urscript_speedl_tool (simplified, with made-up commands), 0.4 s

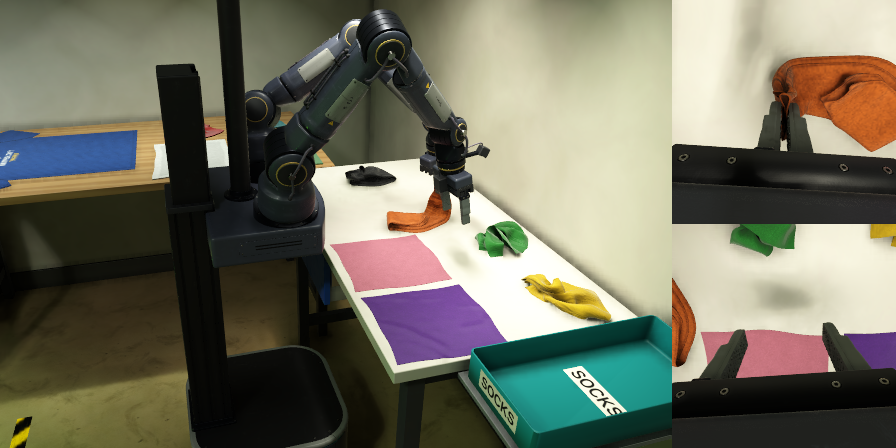R 307 625 1342, 19 98 8, 36 0 -93, 79. L 315 674 1608, 14 99 9, -82 17 -55, 6. Base. Camera 1568, 0 44 90, 100 -1 0

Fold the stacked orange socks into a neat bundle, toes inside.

right: speedl(in_tool([0.000, 0.000, 0.000, 0.00, 0.00, 0.00]), a=5)
right: rq_move(73)
left: speedl(in_tool([-0.001, 0.107, -0.026, 0.35, 0.08, 0.28]), a=5)
left: rq_move(239)
set_base([0.000, 0.000, 0.000])
